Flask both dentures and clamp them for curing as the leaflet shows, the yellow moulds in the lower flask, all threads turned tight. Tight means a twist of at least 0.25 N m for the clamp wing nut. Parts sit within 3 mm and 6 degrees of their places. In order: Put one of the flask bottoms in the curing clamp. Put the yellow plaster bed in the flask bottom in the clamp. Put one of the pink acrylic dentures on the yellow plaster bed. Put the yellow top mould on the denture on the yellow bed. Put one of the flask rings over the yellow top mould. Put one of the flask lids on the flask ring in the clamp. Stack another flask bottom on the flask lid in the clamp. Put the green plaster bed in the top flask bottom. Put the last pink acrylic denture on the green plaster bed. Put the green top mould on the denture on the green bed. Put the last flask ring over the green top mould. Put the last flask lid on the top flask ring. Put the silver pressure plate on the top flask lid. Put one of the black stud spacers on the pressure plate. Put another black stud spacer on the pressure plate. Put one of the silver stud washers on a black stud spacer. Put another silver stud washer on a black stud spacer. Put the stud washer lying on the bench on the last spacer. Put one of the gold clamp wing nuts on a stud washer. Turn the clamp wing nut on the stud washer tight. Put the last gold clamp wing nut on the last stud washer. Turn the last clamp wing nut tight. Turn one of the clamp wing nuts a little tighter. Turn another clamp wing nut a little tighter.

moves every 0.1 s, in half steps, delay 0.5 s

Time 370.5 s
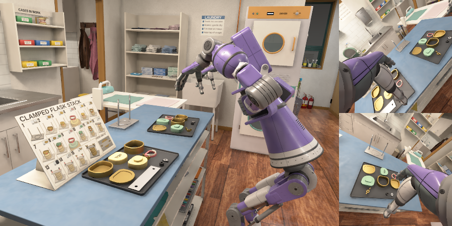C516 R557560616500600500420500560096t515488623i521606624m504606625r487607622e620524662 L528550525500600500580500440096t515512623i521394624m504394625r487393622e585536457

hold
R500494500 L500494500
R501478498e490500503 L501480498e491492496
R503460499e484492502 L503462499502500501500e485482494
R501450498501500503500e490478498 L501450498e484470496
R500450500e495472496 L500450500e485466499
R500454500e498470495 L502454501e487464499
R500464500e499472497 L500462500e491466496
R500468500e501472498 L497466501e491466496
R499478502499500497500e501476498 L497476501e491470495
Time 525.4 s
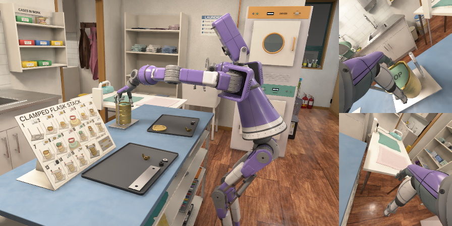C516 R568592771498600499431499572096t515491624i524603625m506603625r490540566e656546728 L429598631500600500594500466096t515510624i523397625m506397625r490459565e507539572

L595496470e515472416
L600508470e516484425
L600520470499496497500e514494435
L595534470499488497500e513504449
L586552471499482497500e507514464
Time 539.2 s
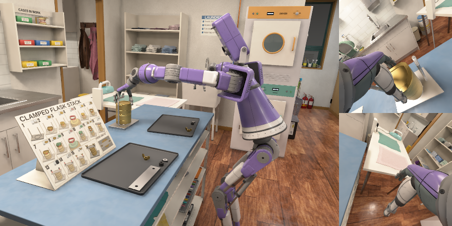C516 R568592771498600499431499572096t515491624i524603625m506603625r490540566e656546728 L429595631498600500595502469096t515510623i524398625m506398625r490459560e507538572

L500494500
L503470497
L514450492
L542460473e506458440
L571482455
L586496443
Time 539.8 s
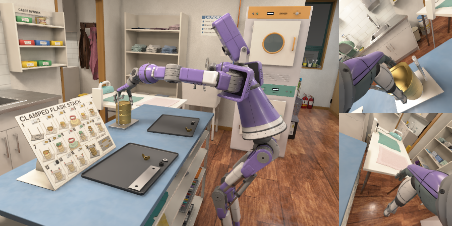C516 R568592771498600499431499572096t515491624i524603625m506603625r490540566e656546728 L429594631498600500595502469096t515509624i524398625m506398625r490460566e507537572

L588502439
L582510433499498497500e530494405
L572520425e533506410
L560532418e536520411
L549542412e542528413
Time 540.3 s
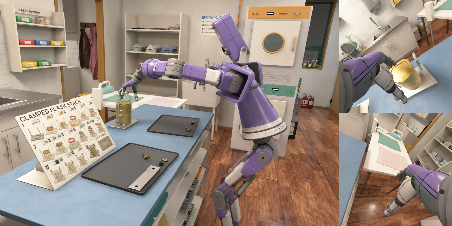C516 R568591771498600499431499572096t515491624i524603625m506603625r490540566e656546728 L442586622497600501595503469096t515509624i524398625m506398625r490460566e510529553

L540544413499500497500
L536546413499498497500
L535548410499498497500
L533546414
L530542423499498497500
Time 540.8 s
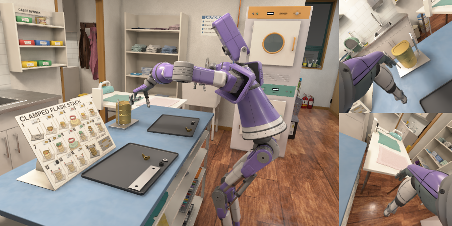C516 R568592771498600499431499572096t515491624i524603625m506603625r490540566e656546728 L461593601498600500595502470096t515509624i524398625m506398625r490460566e520532527

L524534437
L514518465
hold
hold
hold
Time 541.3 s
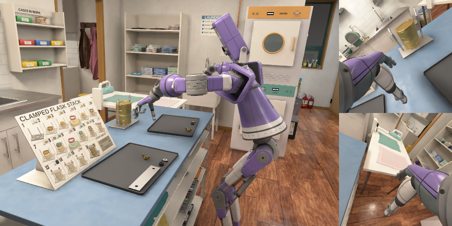C516 R568591771498600499431499572096t515491624i524603625m506603625r490540566e656546728 L470605578499600500596501472096t515509624i524398625m506398625r490460566e535543509

hold
B499504504
B498510510
B497517517
L498502495 B496523523
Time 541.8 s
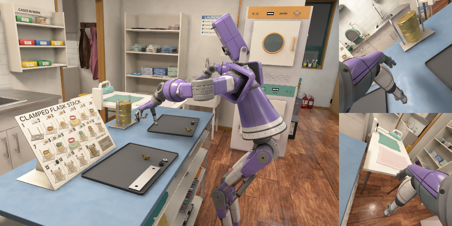C516 R568592771498600499431499572096t515491624i524603625m506603625r490540566e656546728 L472607574500600500596500472096t515509624i524398625m506398625r490460566e539545506

B494528528
B493531532
B493532533
B494533533
B494531531
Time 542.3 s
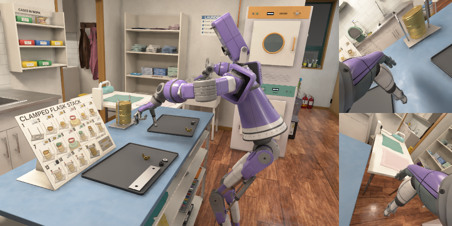C516 R558592762498600499428499569096t515491624i524603625m506603625r490540566e649546723 L472607560500600499597500476096t515509624i524398625m506398625r490460566e542545496

B494528528
B495522523
B497516517
L500498504500500500500 B498510510
B500504504
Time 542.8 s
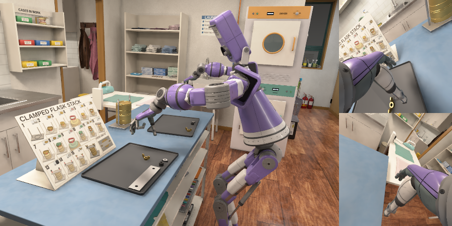C516 R534592735498600499420499560096t515491624i524603625m506603625r490540566e629546708 L474608524500600500599500489096t515509624i524398625m506398625r490460566e551545469

B500504505
B501510511
B501518518
L498504493 B501525523
B501530528
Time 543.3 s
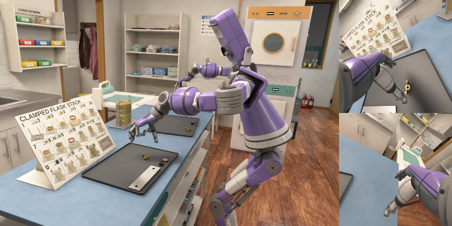C516 R525591722498600499416499555096t515491624i524603625m506603625r490540566e621546701 L476607508500600500600500494096t515509624i524398625m506398625r490460566e557545458

B501532531
B500533532
B500533532
B501531531
B501527527
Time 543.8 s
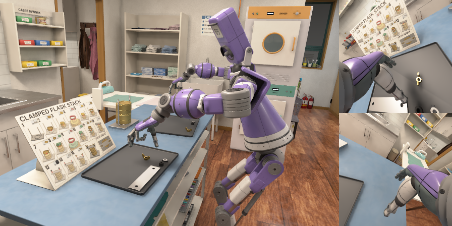C516 R511592706498600499413499549096t515491624i524603625m506603625r490540566e608546691 L478607489500600500600500501096t515509624i524398625m506398625r490460566e562545444

B501523523
B500517517
B500510510
B500505505
B502504505
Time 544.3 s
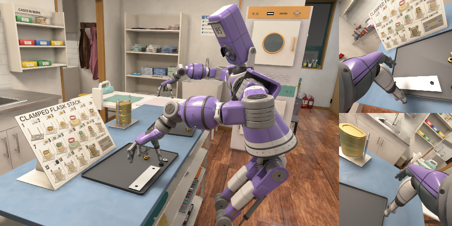C516 R492591676499600499408499538096t515491624i524603625m506603625r490540566e590546673 L484608456500600500599500513096t515509624i524398625m506398625r490460566e573545422

B503510510
B505518518
B507524524
B508529529
B508533533
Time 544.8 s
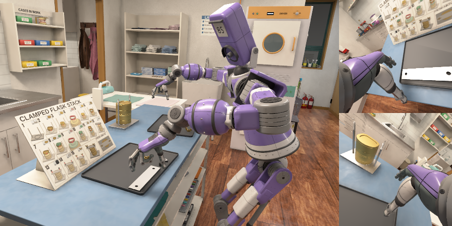C516 R486591666499600498406499534096t515491624i524603625m506603625r490540566e584546666 L487607446500600500599500517096t515509624i524398625m506398625r490460566e577545415

B509534534
B508532532
B508530530
B507525526
B506520521
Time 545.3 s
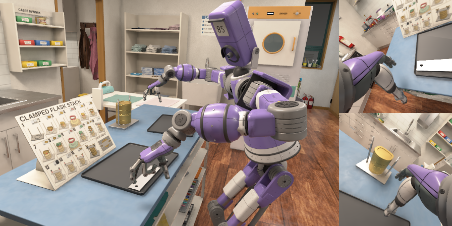C516 R470592640499600498403499525096t515491624i524603625m506603625r490540566e568546650 L493607422500600500596500527096t515509624i524398625m506398625r490460566e585545399

B503513514
B501507507
hold
hold
hold
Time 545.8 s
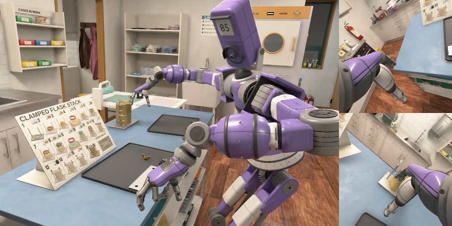C516 R456591609499600498401499515096t515491624i524603625m506603625r490540566e552546630 L502608394500600500593500537096t515509624i524398625m506398625r490460566e596545382

hold
hold
hold
hold
R507506466500502500500t500506500i500495500m500496500
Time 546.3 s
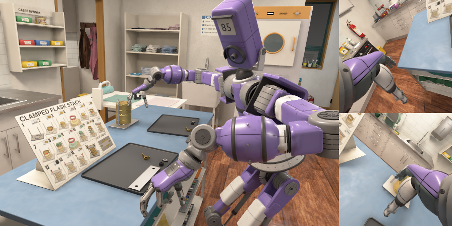C516 R455592606499600498401499514096t515491624i524603625m506603625r490540566e551546628 L503607392500600500593500538096t515509624i524398625m506398625r490460566e598545381

R512512430500504500500t500511500i500489500m500490500
R516516408500504500500t500513500i500487500m500488500
R520516398500504500500t500513500i500488500m500488500
R519518394500506500500t500507500i500494500m500488500
R519518396500506500500t500506500i500494500m500495500
R519518396501506498500t500504500i500496500m500495500
